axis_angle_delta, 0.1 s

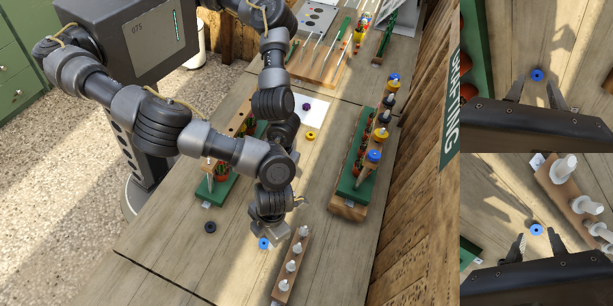R 675 -205 51, 0 0 -100, 95 -32 0, 44. L 587 -23 54, 0 0 -100, 99 12 0, 44. Camera 818 -540 847, -38 49 -78, 79 61 0

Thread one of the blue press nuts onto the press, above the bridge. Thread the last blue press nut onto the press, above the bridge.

right position: 0.0 0.0 0.0; rotation: -0.87 0.44 -0.21 0.1
left position: 0.1 0.1 -0.3; rotation: -0.41 -0.91 -0.01 0.4
